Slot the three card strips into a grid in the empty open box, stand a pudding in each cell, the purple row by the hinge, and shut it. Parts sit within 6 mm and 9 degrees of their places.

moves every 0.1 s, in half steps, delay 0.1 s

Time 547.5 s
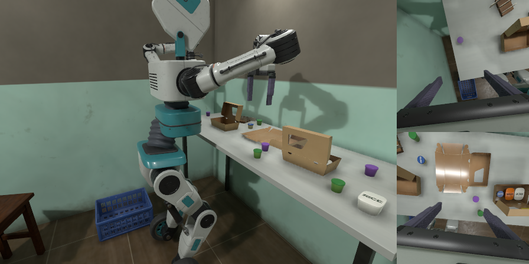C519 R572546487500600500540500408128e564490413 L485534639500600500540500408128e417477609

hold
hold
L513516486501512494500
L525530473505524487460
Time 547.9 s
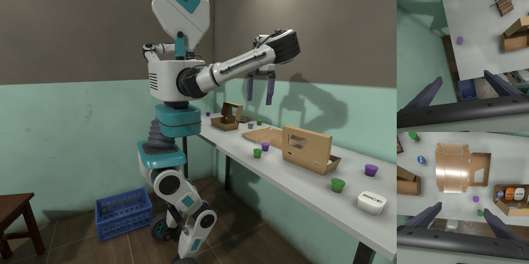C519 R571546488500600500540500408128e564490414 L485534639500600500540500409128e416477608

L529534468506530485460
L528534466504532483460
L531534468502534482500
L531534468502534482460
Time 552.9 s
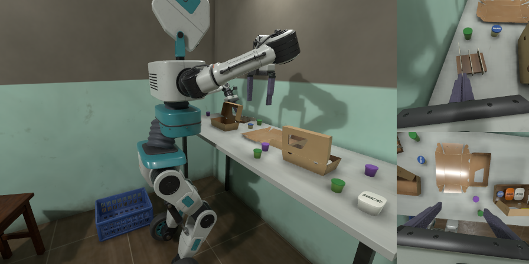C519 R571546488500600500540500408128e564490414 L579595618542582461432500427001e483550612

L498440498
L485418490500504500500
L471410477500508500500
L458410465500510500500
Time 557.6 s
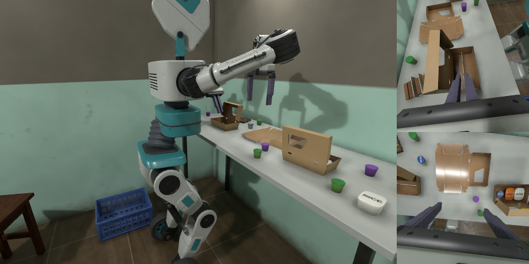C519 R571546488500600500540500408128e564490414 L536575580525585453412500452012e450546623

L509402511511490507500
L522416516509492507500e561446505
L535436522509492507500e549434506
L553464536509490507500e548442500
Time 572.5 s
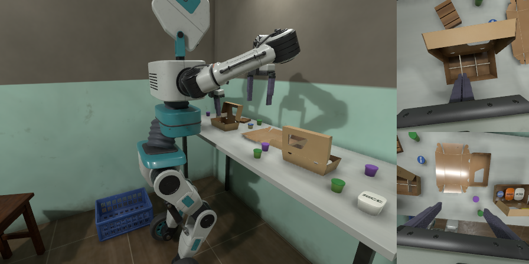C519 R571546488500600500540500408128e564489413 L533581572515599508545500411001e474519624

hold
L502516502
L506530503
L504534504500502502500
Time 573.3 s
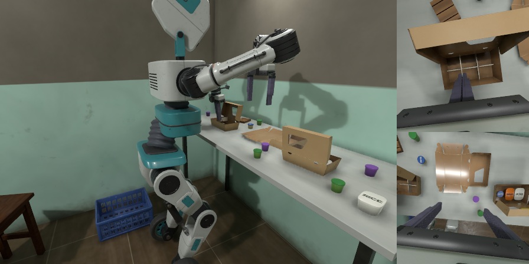C519 R571546488500600500540500408128e564489413 L534589572515599508544501410001e474522624

L500516500e500500500
L500518500
L500518500
L500520498
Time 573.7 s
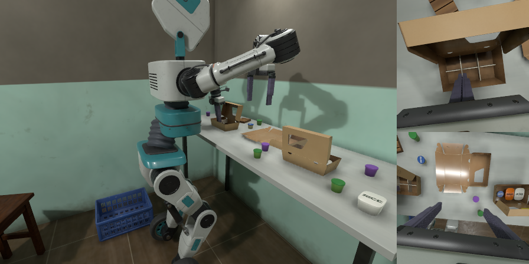C519 R571546488500600500540500408128e564489414 L534593572515599508544501410001e474523624

L500518500
L500514500
L498508500500500500515
L500504500
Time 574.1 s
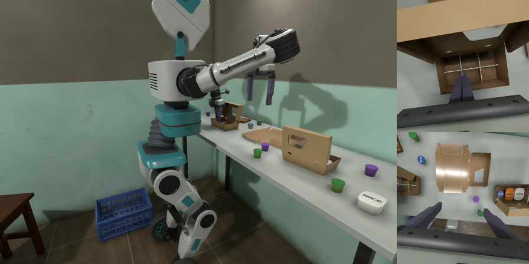C519 R571546488500600500540500408128e564489414 L534597572515599508544501410001e475525623

hold
hold
hold
hold
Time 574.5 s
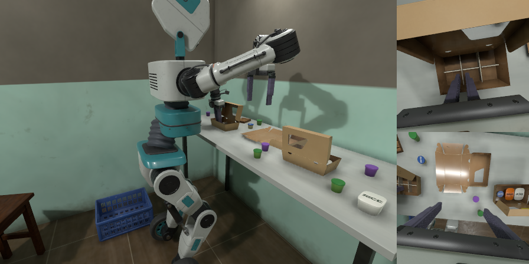C519 R571546488500600500540500408128e564489414 L534597572515599508544500410016e474525623

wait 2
L500472500
L498446502500498500500
L493442509500494500500
L484448522500488498540
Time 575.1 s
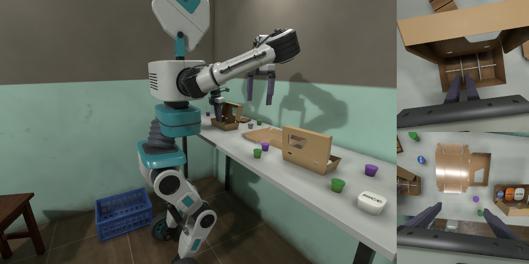C519 R571546488500600500540500408128e564489414 L534591572515599508545500411016e474523624

L472454550500478498500
L458464575502470498500
L460476587502466498500
L466486589502464500500e423490511
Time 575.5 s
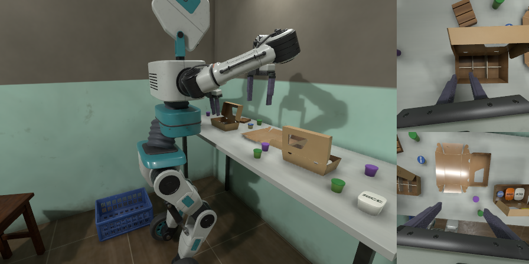C519 R571546488500600500540500408128e564489413 L528581583516598511558500419048e463519627

L474496590502464500500e434494508
L478500589504464500500e441498499
L484500590504464500500e456498499
L492496589504466498500
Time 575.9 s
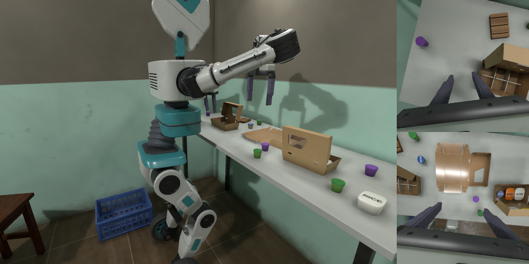C519 R571546487500600500540500408128e564490413 L521580602513598516578500438056e447518628

L496500589504466498500
L497502591504464500500
L497504595504464500500
L499504597504464500500
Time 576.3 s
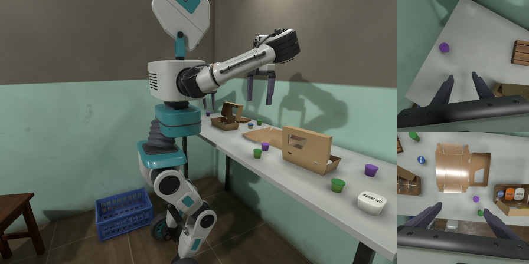C519 R571546488500600500540500408128e564489413 L519579622509597520592500461056e441518628

L499504597504466500500
L500506591504470500500
L499504577504476500500
L499502559504482500500
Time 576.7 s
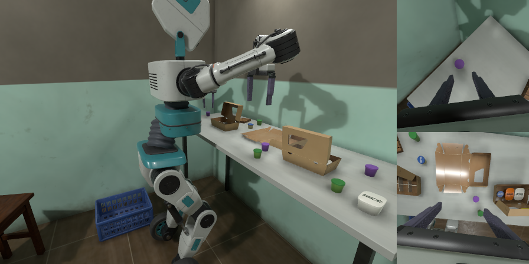C519 R571546488500600500540500408128e564489413 L519581643503597524599500486056e442519628

L500500532
L501500510
hold
hold
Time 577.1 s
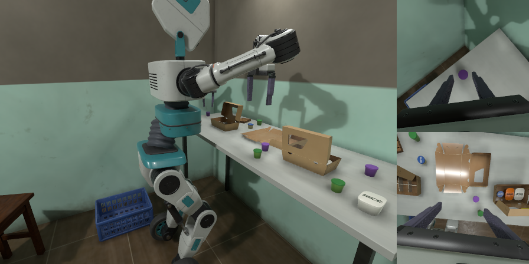C519 R571546488500600500540500408128e564489413 L519581652501597525600500494056e443519628

L502528496502500498500
L501554494
L502554496
L502540498e500504500
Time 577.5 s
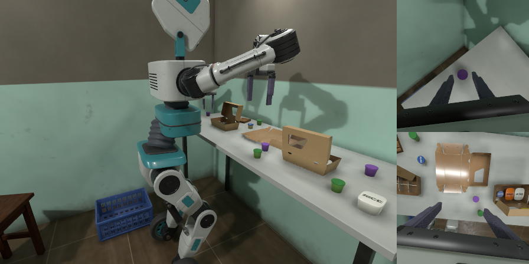C519 R571546488500600500540500408128e564489413 L519587651502597526600500494056e443520628

L500526500e500500500
L500514500e500500500
Le500502500
L500502500
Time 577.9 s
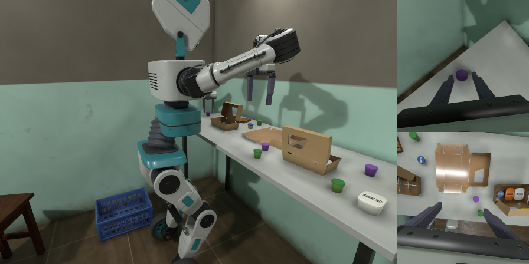C519 R571546488500600500540500409128e564489413 L519593651502596526600500494056e443521628

L500500500500500500477
hold
hold
hold
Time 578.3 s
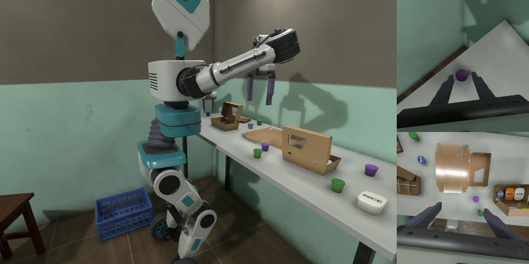C519 R571546488500600500540500408128e564489413 L519593651502596526600500494056e443521628

hold
hold
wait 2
L500480496
L501456490500502500500
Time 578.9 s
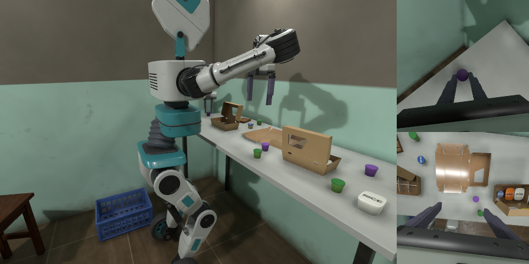C519 R571546488500600500540500408128e564489414 L519593651502596526600500494036e443521628

L506444469500508500500
L510444446500512500500
L513450424500516500500
Re500500502 L514460410500518500500e516486500
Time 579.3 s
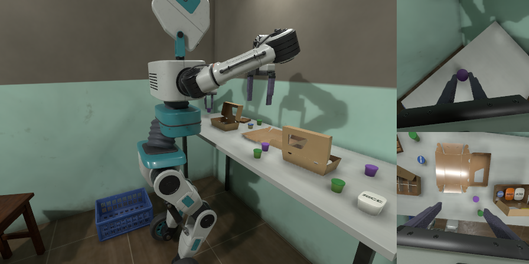C519 R571546488500600500540500408128e564489414 L520582644504596526599499488036e443519628

L511466404500520502500
L509470402498520502500
L503478401498520500500
L498484400498520500500
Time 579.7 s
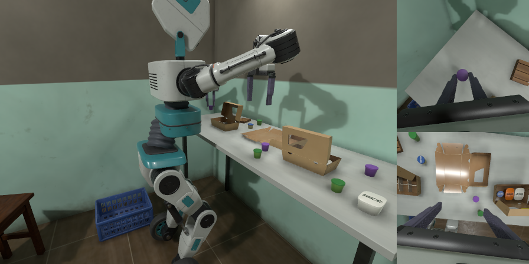C519 R571546488500600500540500408128e564489414 L523574623507596526597500474036e447517628

L498492400498520502500
L502500399498520502500e550492496
L510506398498520500500e562492493
L519508401498518500500e577498487
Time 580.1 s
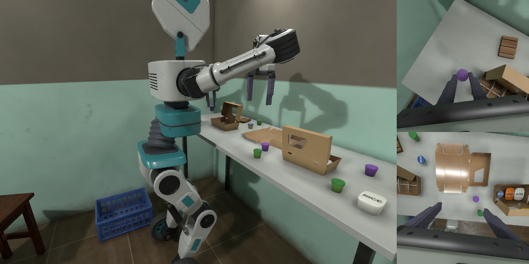C519 R571546488500600500540500408128e564490414 L523572601511596524591500459036e455516628

L534514415498516500500e583502482
L549518434500514500500e580502479
L549518458500512500500
L540514479498508500500
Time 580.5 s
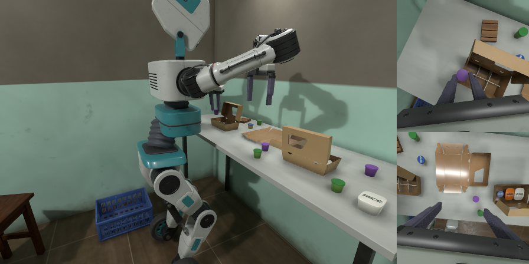C519 R571546488500600500540500408128e564489414 L530575582513596523585500448036e473516624

L521508493
L508502499
hold
hold
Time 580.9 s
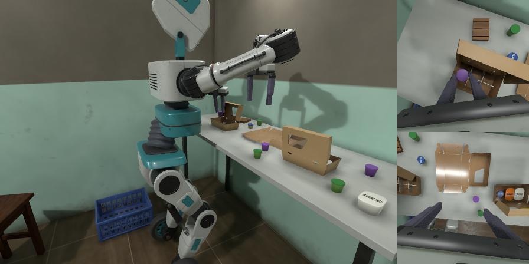C519 R571546488500600500540500408128e564490414 L536577580514597521584500445036e478516622

L506514503
L513528507
L515532506
L513530505
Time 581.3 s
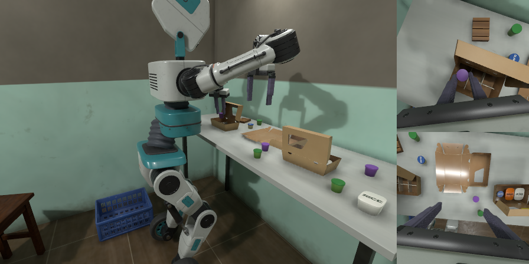C519 R571546488500600500540500408128e564490414 L538581580514597521584500445036e478518622

L509534505
L506536503
L504534502
L502530502
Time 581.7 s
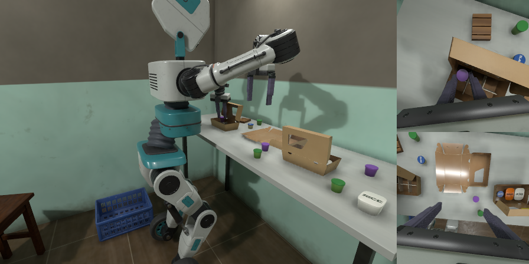C519 R571546488500600500540500408128e564490414 L540589581514597521584500445036e479522622

L502522502
L502514502502500498505
L500508500
L500502498500500500500
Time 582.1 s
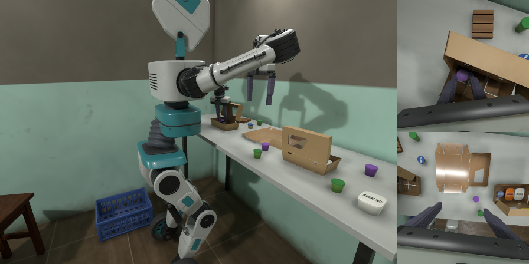C519 R571546488500600500540500408128e564490414 L540593582515596522584500445036e479524622

hold
hold
hold
L495474495
L490446485500502500500e502468502
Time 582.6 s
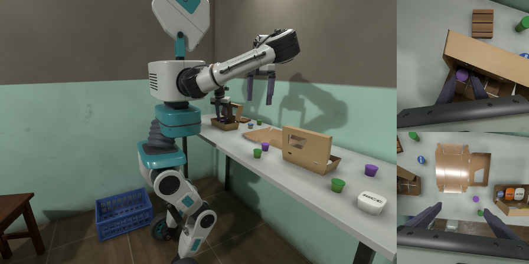C519 R571546488500600500540500408128e564490414 L540593581514597522584500445041e479524622

L486422480500506500500
L488406479500510500515
L494398483500512502500
L503398488500514502500
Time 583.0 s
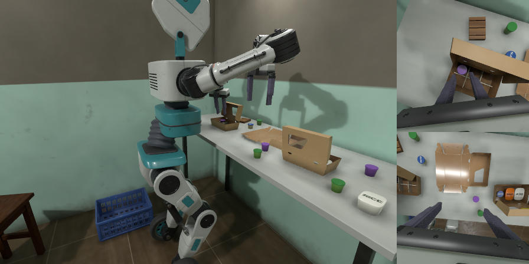C519 R571546488500600500540500408128e564489414 L538577578516596521581499442041e480516622

L518402496500514500500e507448491
L535412504500514500500e509440487
L557432505500514502500e522450479
L577456503500514502500e537470474
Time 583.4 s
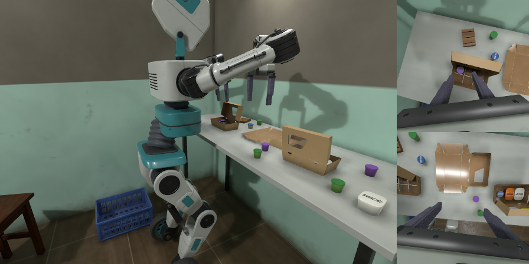C519 R571546488500600500540500408128e564489414 L541555576518596520574500433056e482505620

L593488503500516500500
L599514503500516498500
L595540501500516498500
L589558500500516498500
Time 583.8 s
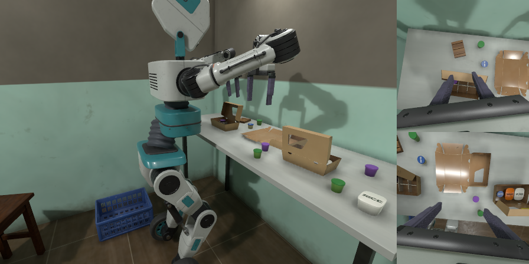C519 R571546488500600500540500408128e564489414 L560551577519597517566500425056e492502613

L585568502502516498500
L585568504502516498500
L587566504500516498500
L587564506500514498500
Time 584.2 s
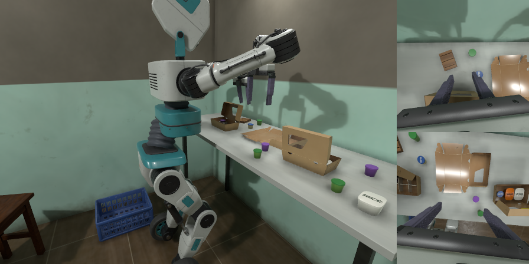C519 R571546488500600500540500408128e564489414 L579564578520597514556501417056e502509606

L586560508502514498500
L581554507502512496500
L567544506502510496500
L551532504500506498500
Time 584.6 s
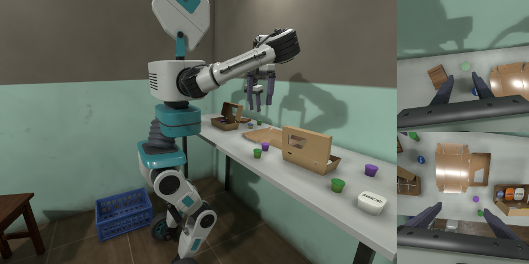C519 R571546488500600500540500408128e564489414 L598577579522597512548500412056e512516595

L529518503500504498500
L510508501
L502502502502500498500
L500500500
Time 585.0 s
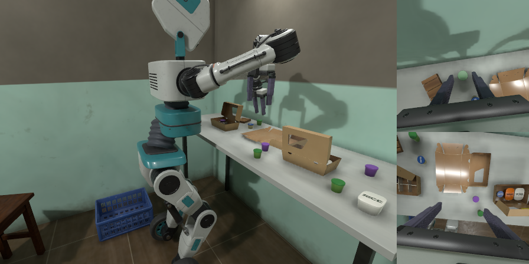C519 R571546488500600500540500409128e564489414 L605581580523597511544500410056e516518588

hold
L500504500
L498528500
L494552501
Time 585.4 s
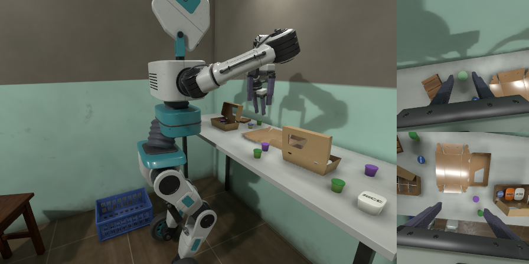C519 R571546488500600500540500408128e564489414 L605581580523597512544500410056e516518589

L496554502
L498540502
L498526500
L500514500
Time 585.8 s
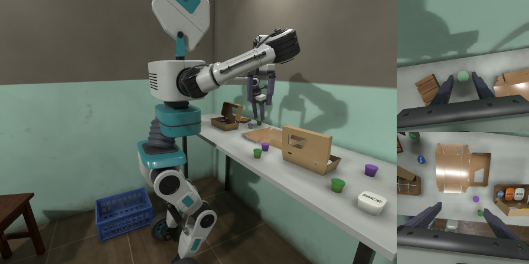C519 R571546488500600500540500408128e564489414 L604591580523597512545500410056e515524589

hold
L500502500
L500500500500500500478
hold
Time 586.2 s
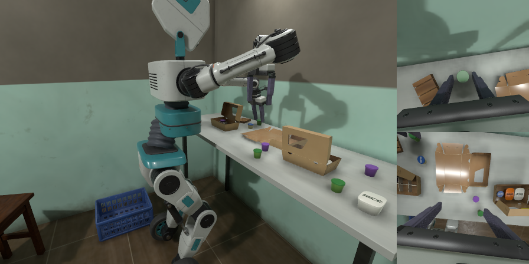C519 R571546488500600500540500408128e564489414 L604593580523597512545500410056e515525589

L500500500
hold
hold
hold
L496474498e499480506
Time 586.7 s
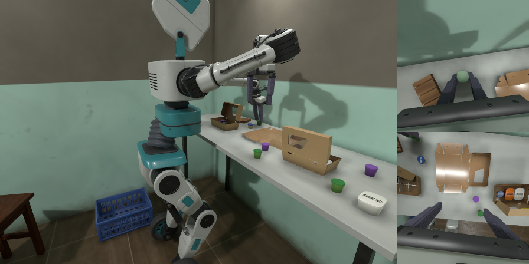C519 R571546488500600500540500408128e564489414 L604593580523597512545500410036e515525589

L492444497
L477418495
L460408489
L448404490
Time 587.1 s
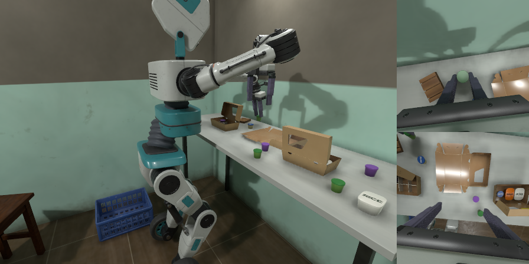C519 R571546488500600500540500408128e564489414 L602583579523597512544500410036e514519593

L443408491e468452538
L435414492e462450539
L425420493e460460539
L417428496e454470542
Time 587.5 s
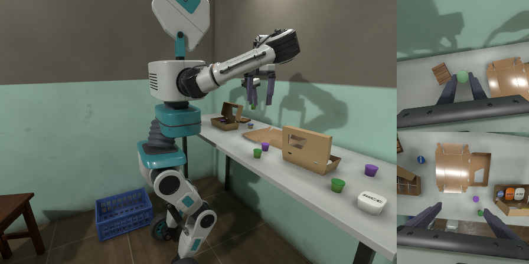C519 R571546488500600500540500408128e564490413 L589562577524596512544500410036e506509601

L409440497e451476542
L401456497e445482543
L395468498
L391482497
